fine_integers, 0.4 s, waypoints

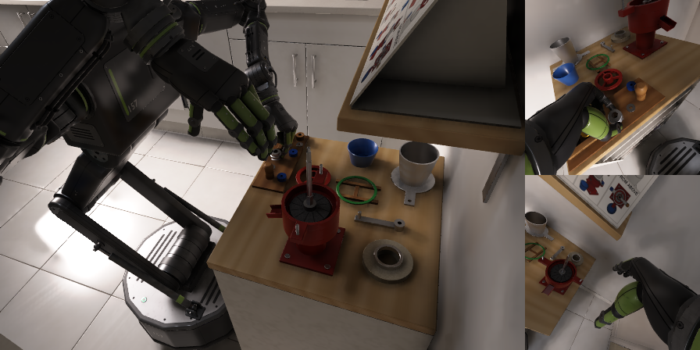R 467 -240 393, 0 0 -100, 100 0 0, 96, tips 15 -12 123, 21 106 124, 4 106 125, -13 107 122, -28 104 102. L 366 147 31, -10 -36 -93, -97 25 0, 14, tips 15 -25 124, 15 -65 125, 7 -43 68, -10 -40 60, -21 -39 55. Base. Camera 687 -588 686, -34 66 -68, 92 37 -10
46724,-23996,39340,-22205,-22195,16,9600,1494,-1202,12307,2112,10563,12425,394,10632,12533,-1255,10667,12163,-2815,10435,10223,36636,14673,3122,17280,-22277,3316,1401,1501,-2519,12407,1493,-6498,12538,670,-4341,6780,-976,-3999,6017,-2078,-3945,5472,0,0,0

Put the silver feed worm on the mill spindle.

46696,-24036,39358,-22210,-22200,4,9600,1492,-1200,12307,2113,10562,12425,393,10631,12533,-1256,10666,12164,-2815,10434,10224,36636,14673,4122,17277,-22279,3323,65,1544,-3717,12133,1635,-5350,12233,673,-4345,6341,-976,-4099,5717,-2126,-4045,5181,35,-48,4
